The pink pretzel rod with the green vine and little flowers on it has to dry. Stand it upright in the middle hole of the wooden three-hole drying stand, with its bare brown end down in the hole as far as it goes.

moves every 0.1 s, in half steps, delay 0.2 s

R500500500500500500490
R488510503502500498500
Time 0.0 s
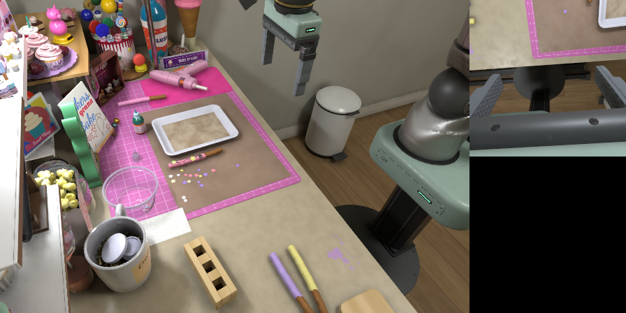C545 R523584388500600500459500591110e611506402

R470524507502500494486
R453540514504498492500
R443550517505498490490
R439558517505500488500
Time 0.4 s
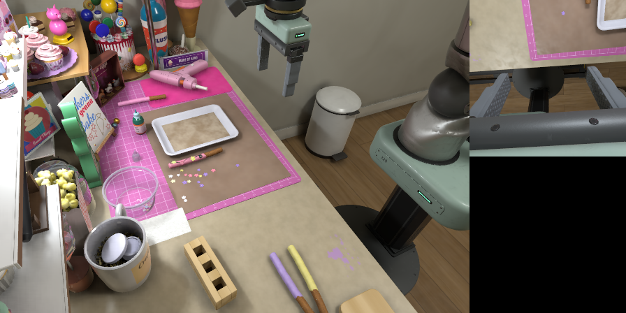C545 R518589389504600502458500591090e602509401

R435564519507498488490
R437566519507498488500
R437568519507498486491
R441570519507498484500
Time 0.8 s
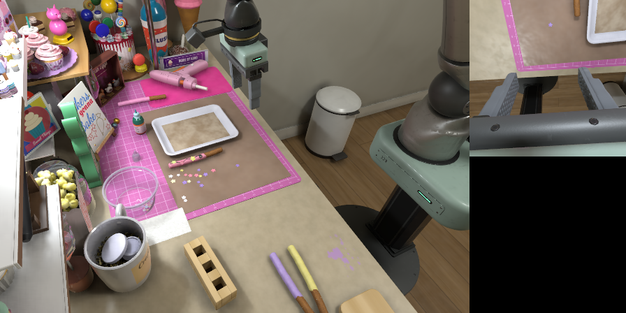C545 R504602393514599507457500590070e582518398

R445574517507498484490
R451576514509498484500
R453578514509498484490
R461578514509498484500
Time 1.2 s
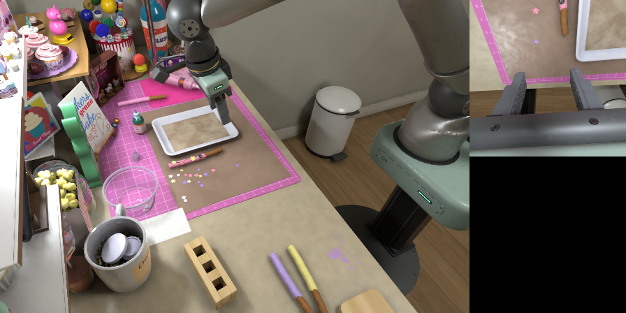C545 R491618397527595513456500590051e562534396

R471574513509498484490
R480568509507498484500
R486560505507498488500
R492552504506498494500
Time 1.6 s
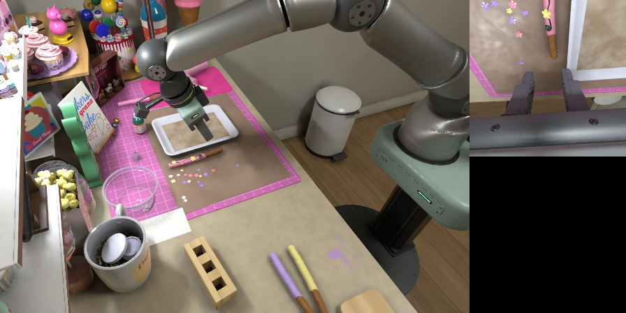C545 R484636400540589520454500589031e547554394

R496544500
R498528500
R500510500
R500502500
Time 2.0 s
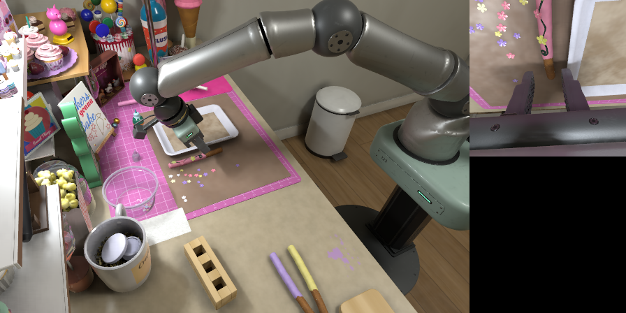C545 R483644400541588522454499589031e544561393

R500500500
R500500500500500498497
R500508500
R498524502500500500497
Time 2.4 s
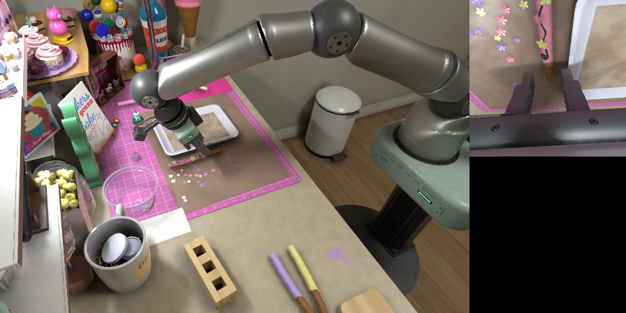C545 R483645400542588522454500589028e544562393

R498530502
R500530500
R500526500
R500518500
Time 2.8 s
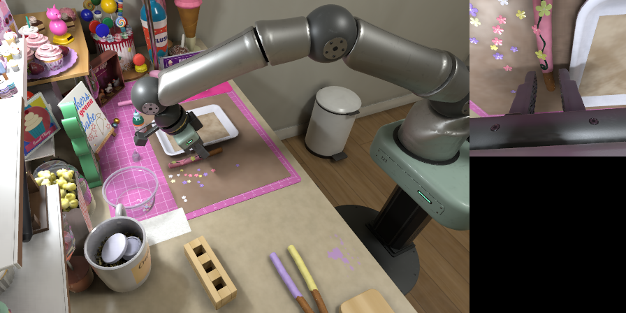C545 R483650400542588522454500589025e542565393

R500510500
hold
hold
R500500500500500500497
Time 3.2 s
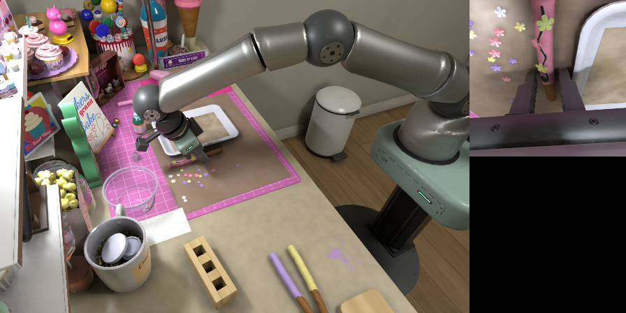C545 R483653400542588522454500589025e542566393

hold
R498500500500500500497
hold
R500500500500500500497
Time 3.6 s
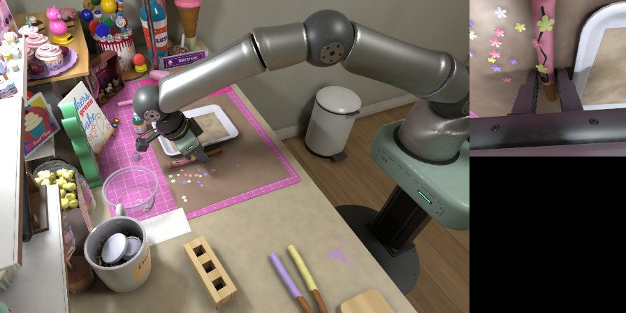C545 R483653400542588522454500589019e542566393

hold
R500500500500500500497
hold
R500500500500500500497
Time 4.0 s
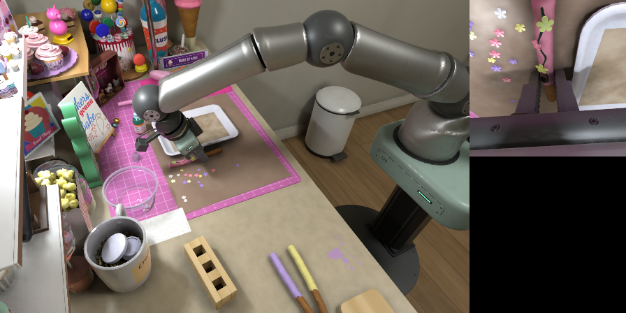C545 R483653400542588522454500589015e542566393

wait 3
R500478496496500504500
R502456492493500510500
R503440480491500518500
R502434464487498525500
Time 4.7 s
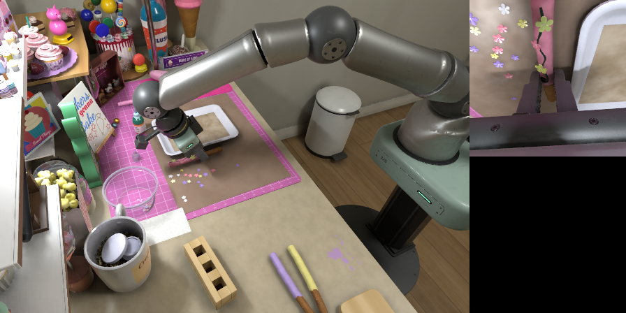C545 R483648399538590520454500589015e544561394

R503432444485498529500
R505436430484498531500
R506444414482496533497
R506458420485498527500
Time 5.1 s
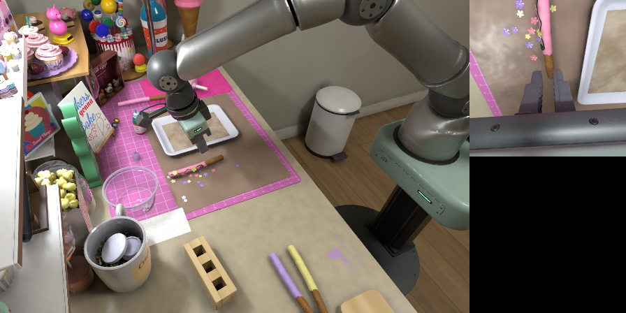C545 R484632386515599508452500588012e556541393

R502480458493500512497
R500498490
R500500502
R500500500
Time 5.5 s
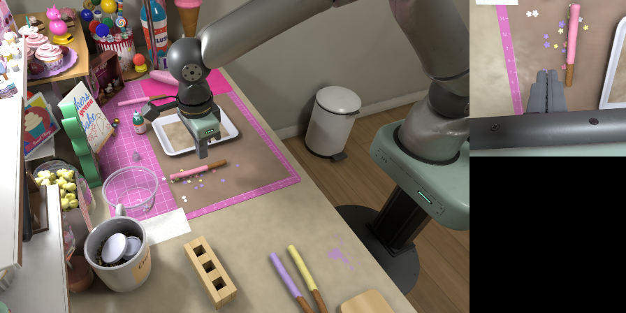C545 R484628378506600503452500588000e563534391

R500504504502500498509
R501514516506502492500
R499526526507502484514
R500536536511504477500
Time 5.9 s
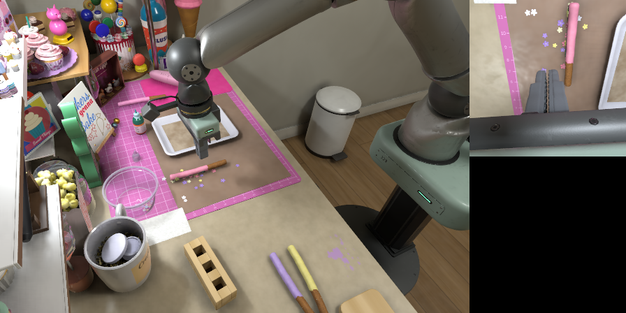C545 R485630380510599506452500588016e561536391

R502538536515504473508
R503538530515504473500
R503536524513504475508
R503530518511504477500
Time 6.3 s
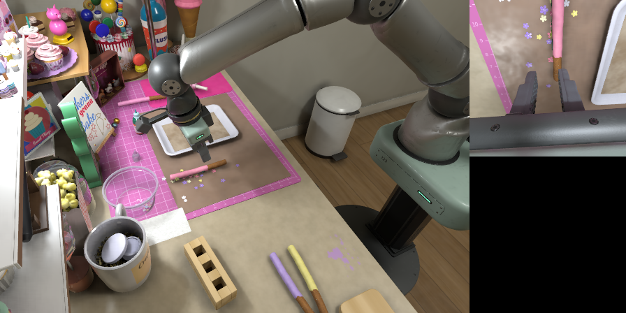C545 R485638386527595514455500589024e552548390

R503526512509502482500
R502524508507502488500
R502522504506502492500
hold
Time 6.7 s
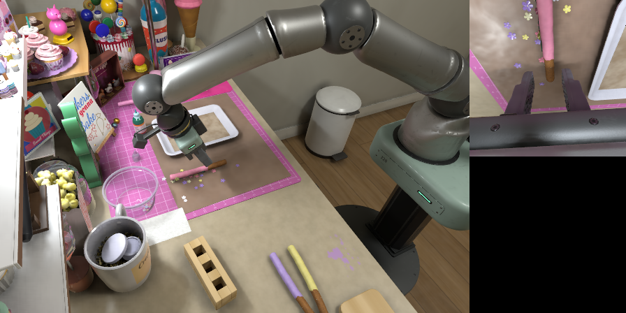C545 R485644389541589520457500590032e545559389

R500504500
hold
hold
R500512500500500500497
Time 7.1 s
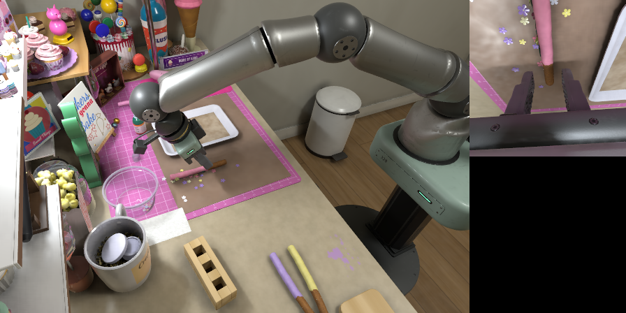C545 R485645389542588520457500590032e544561389

R500524502
R500528502500500500497
R500524500
R500520498
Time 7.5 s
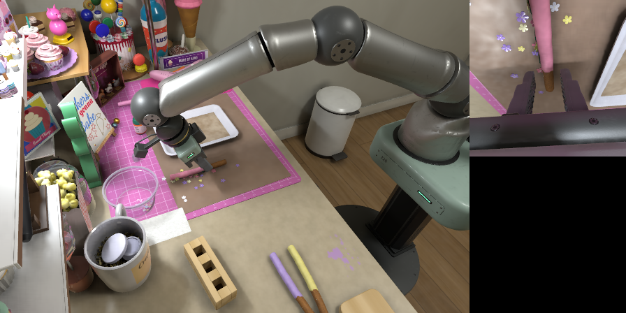C545 R486649390542588520457500590026e544563389

R500514500
R500506500
hold
R500500500500500500497
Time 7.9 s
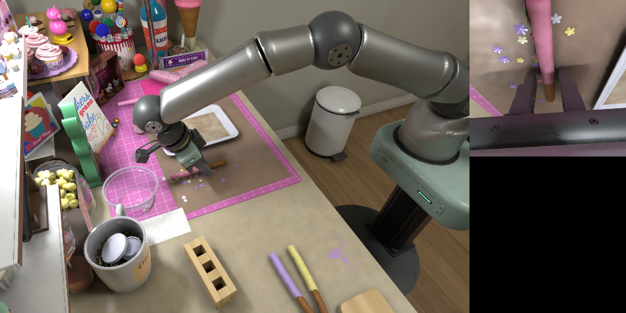C545 R486653390542588520457500590026e543565389

hold
R500500500500500500497
R500500500500500500497
R500500500500500500497
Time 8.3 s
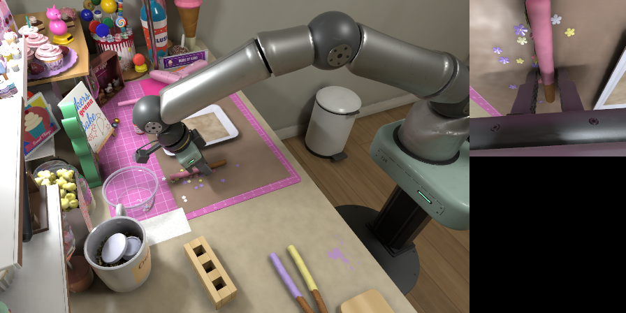C545 R486653390542588520457500590022e543565389

R500500500500500500497
R500500500500500500497
R500500500500500500497
R500500500500500500497
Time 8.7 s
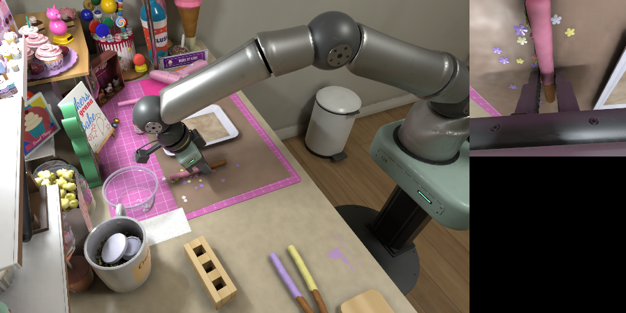C545 R486653390542588520457500590016e543565389

hold
R500500500500500500497
hold
hold
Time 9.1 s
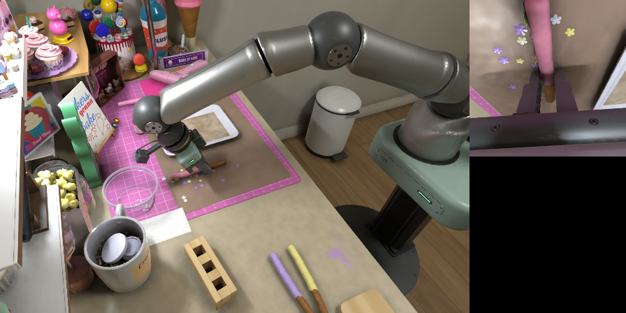C545 R486653390542588520457500590015e543565389

hold
R500478496496500504500
R500456492495500510500
R499440482491498518500
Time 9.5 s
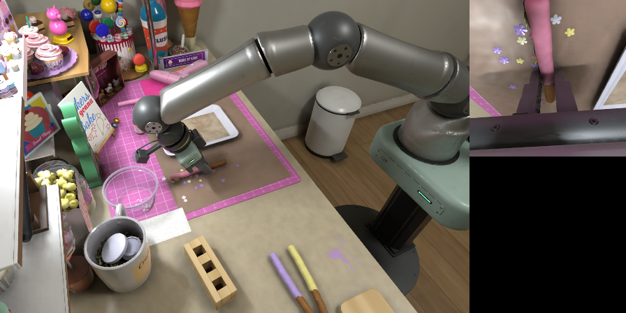C545 R485651389541589519457500590015e544563389

R500438468487496525500
R502434454485496529500
R503436440486498531500
R502446426484498533500
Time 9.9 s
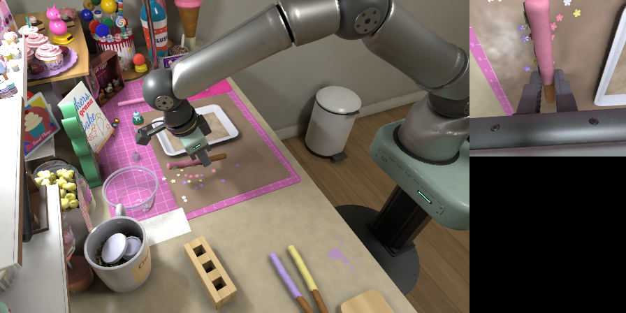C545 R486636381522597511455500589015e553546389

R504454416484496533500
R506462412484496533500
R507470408482496531500
R507478406482496531500
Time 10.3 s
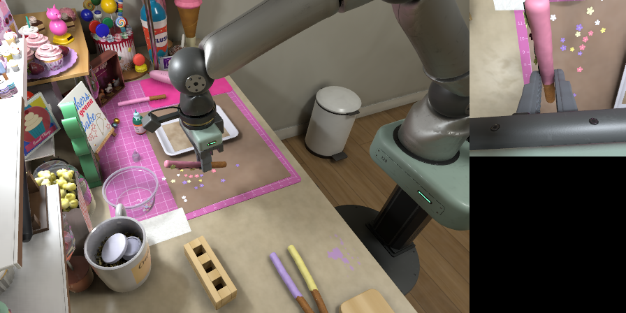C545 R486627365499600500453500588015e566531387

R507486406482496533500
R509492407482496533500
R510498413482496531500
R508506418482496531500
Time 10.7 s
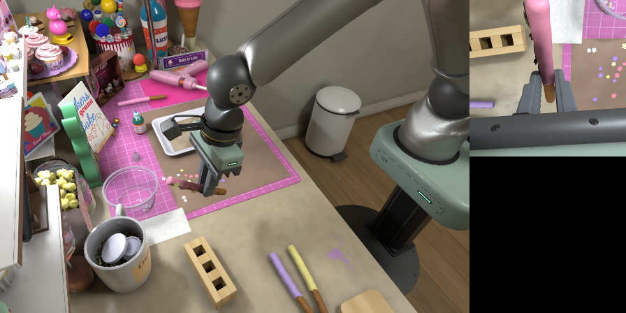C545 R488624344475596486450500587015e576524384

R508510425482496531500
R509514435481496529500
R507516448483498527500
R504516462487498523500
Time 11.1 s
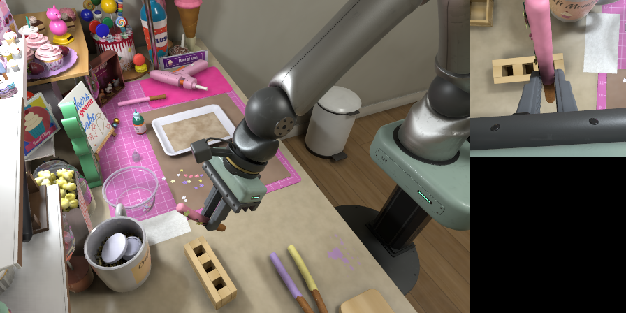C545 R490626327455585472448500585015e580523380

R505516470489498519500
R503514480489500517500
R501512486491500512500
R502508494496500506500
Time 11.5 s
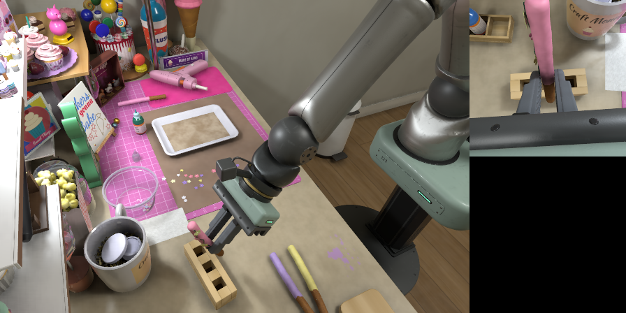C545 R491629320443574465447500585015e581524376

R500504498
hold
hold
R500498500498500502500
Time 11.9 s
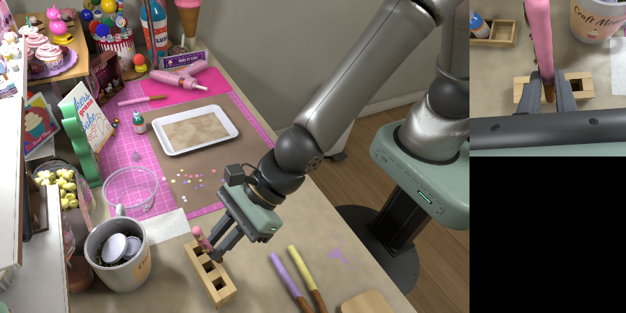C545 R491630320441572463447500585015e581524375

R494498498493500510500
R490498498489500519500
R490500498487500523500
R494500500485500523500
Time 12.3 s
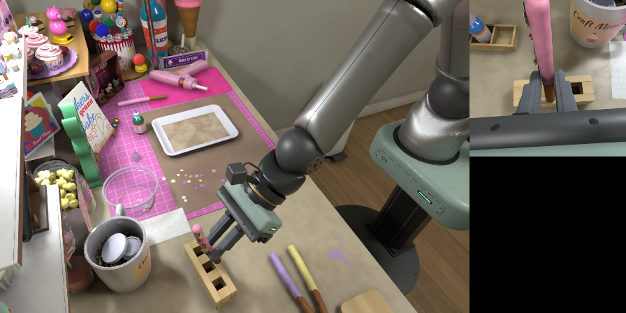C545 R490630319436566460447500585015e579525376

R498502502487500521500
R502504502489500517500
R504504502491500514500
R502508504
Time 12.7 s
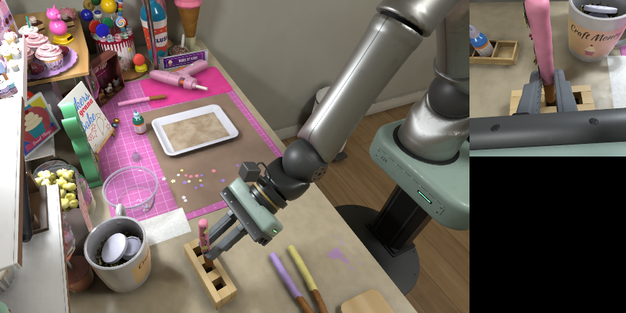C545 R490630319427551454447500585015e577527376

R500510502498500504500
R500512500
R500512500
R500510500
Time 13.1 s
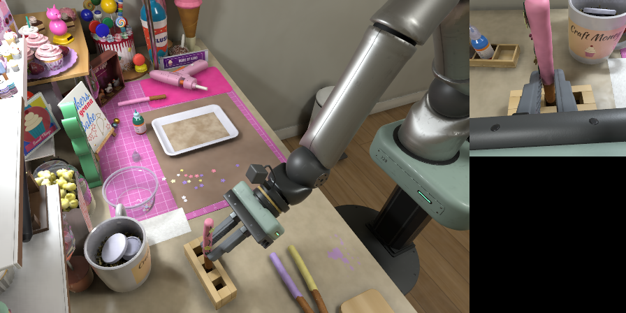C545 R490632320425547453447500585015e575529375

R500510500
R500512500
R500512500
R500512500
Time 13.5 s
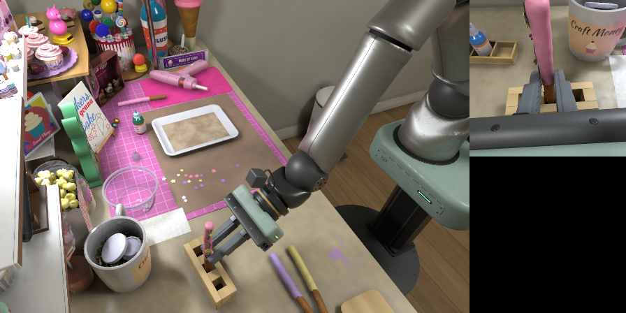C545 R490635320425547453447500585015e573530374

R500510500
R500510500
R500512500
R500512500
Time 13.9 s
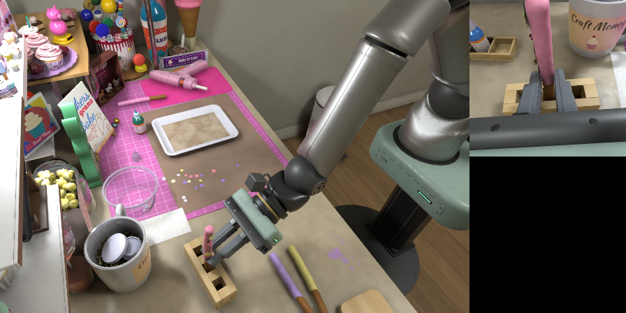C545 R490637320425547453447500585015e572532373

R500510500
R500508500
R500506500
hold
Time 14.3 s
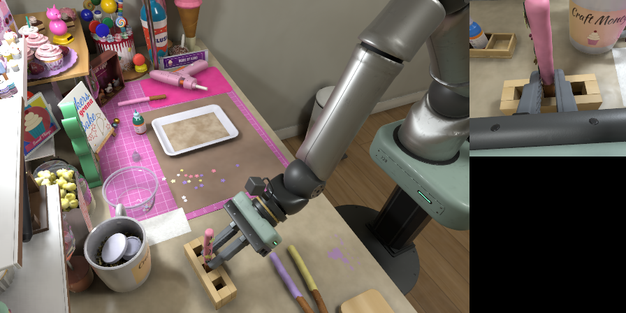C545 R490639320425546453447500585015e571533372

hold
R500500500
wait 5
R500500500500500500531
hold
hold
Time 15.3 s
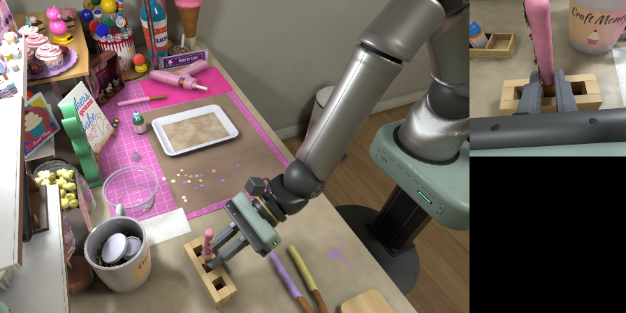C545 R490639320425547453447500585015e571533372

hold
R510496505
R525486515
R539472524
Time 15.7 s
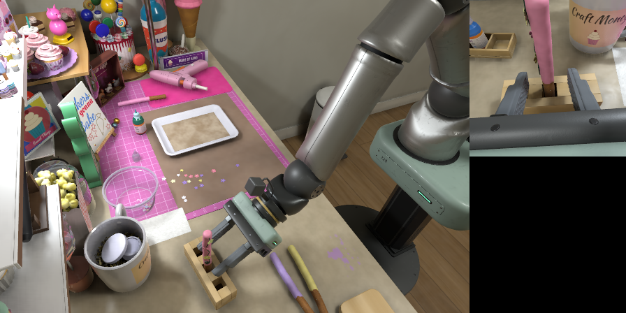C545 R491639320425547453447500585046e571532373

R550462532
R556458535
R554456533
R545460528
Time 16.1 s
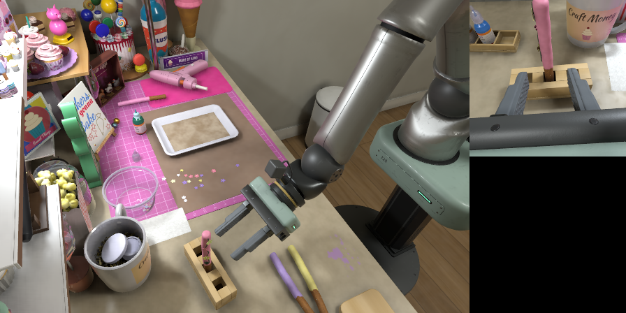C545 R501631327425546453447500585046e580524378

R535464524
R525474517
hold
hold
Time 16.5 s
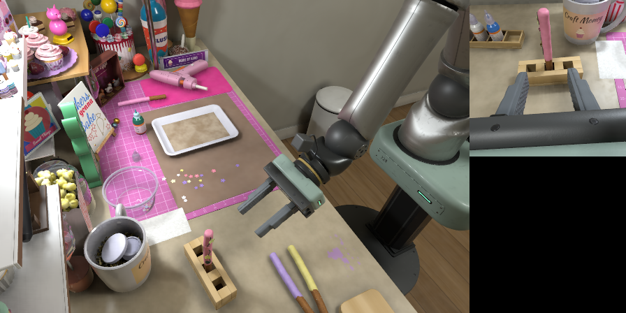C545 R510623332425546453447500585046e590517383

hold
hold
hold
hold
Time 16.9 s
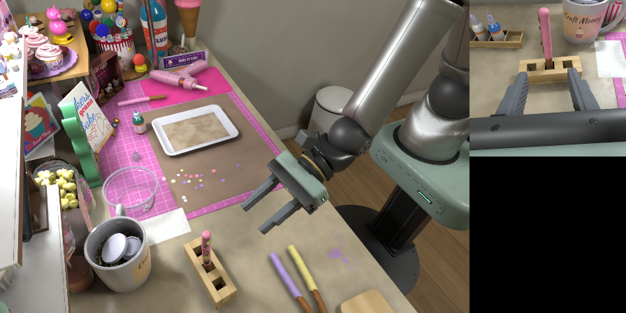C545 R510623332425547453447500585046e590516384

hold
hold
hold
hold
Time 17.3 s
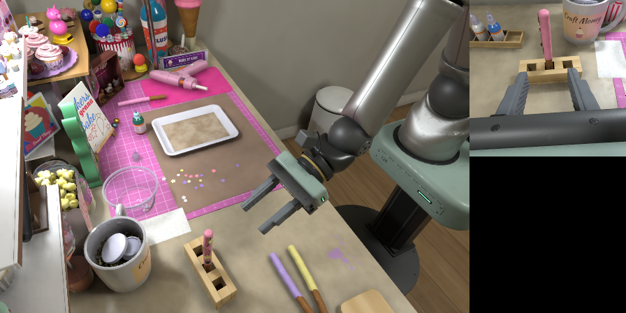C545 R510623332425547453447500585046e590516383

hold
hold
hold
hold
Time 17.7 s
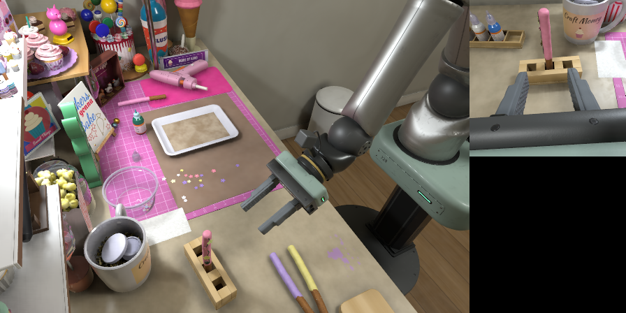C545 R510623332425547453447500585046e590516383

hold
hold
hold
hold
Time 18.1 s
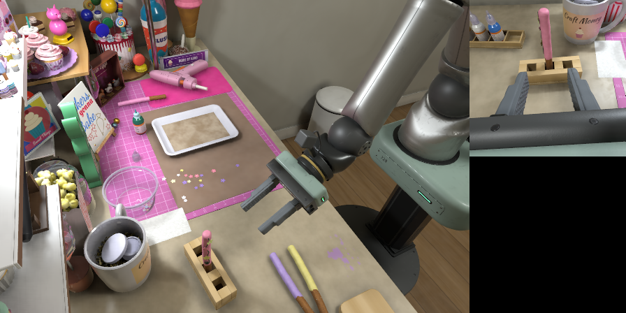C545 R510623332425547453447500585046e590516383

hold
hold
hold
hold
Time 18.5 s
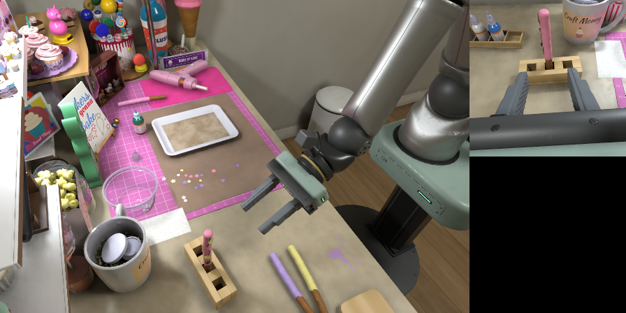C545 R510623332425547453447500585046e590516383

hold
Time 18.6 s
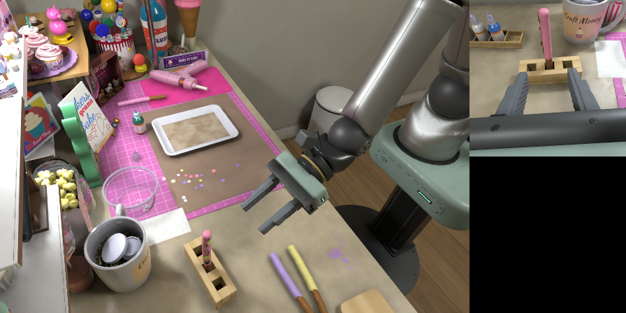C545 R510623332425547453447500585046e590516383

hold
hold
hold
hold
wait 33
done
